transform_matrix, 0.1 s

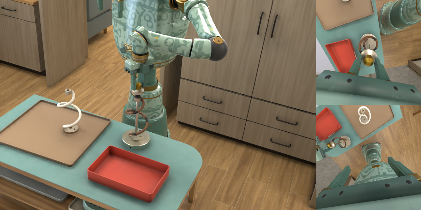R 284 24 518, 0 0 -100, 0 -100 0, 110. L 364 274 291, 1 -1 -100, -98 17 -1, 37. Base. Camera 1405 1222 1108, -66 -53 -54, -66 75 6
right matrix: 1.000 -0.001 -0.001 0.284 -0.001 -1.000 -0.001 0.024 -0.001 0.001 -1.000 0.518; gripper: 0.110
left matrix: -0.175 -0.985 0.008 0.364 -0.985 0.175 -0.006 0.274 0.005 -0.009 -1.000 0.291; gripper: 0.037
base: 0.000 0.000 0.000

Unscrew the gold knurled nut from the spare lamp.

left matrix: -0.652 -0.758 0.009 0.363 -0.758 0.653 -0.001 0.273 -0.005 -0.007 -1.000 0.291
